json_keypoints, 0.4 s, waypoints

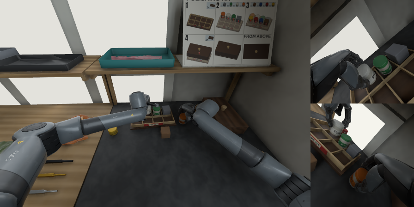R 671 -147 44, 16 7 -98, 91 39 17, 42, tips 17 16 124, 26 75 125, 6 73 125, -14 43 56. L 713 90 79, 23 0 -97, -97 0 -23, 43, tips 17 -18 124, 26 -78 125, 6 -75 124, -14 -42 56. Base. Head 3 38. Camera 137 4 565, 79 4 -62, 5 -100 0
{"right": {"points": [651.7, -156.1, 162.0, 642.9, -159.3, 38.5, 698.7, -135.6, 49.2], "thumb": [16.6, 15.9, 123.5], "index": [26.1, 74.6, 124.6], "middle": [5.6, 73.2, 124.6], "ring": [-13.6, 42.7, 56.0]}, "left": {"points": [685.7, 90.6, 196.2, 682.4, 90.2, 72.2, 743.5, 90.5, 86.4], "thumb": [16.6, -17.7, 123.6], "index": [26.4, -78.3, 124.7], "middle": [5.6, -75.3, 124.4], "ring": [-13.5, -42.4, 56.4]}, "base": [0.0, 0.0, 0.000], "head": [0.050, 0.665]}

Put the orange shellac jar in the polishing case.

{"right": {"points": [651.6, -155.9, 162.1, 649.5, -156.3, 39.9, 692.0, -138.2, 48.1], "thumb": [17.5, 29.6, 121.6], "index": [25.1, 67.7, 123.6], "middle": [5.6, 66.5, 122.8], "ring": [-13.4, 42.3, 56.2]}, "left": {"points": [685.3, 91.0, 185.5, 689.2, 90.6, 63.2, 735.8, 90.8, 74.0], "thumb": [17.7, -31.1, 121.6], "index": [26.4, -72.7, 124.1], "middle": [5.6, -68.6, 123.3], "ring": [-13.3, -41.6, 56.9]}}
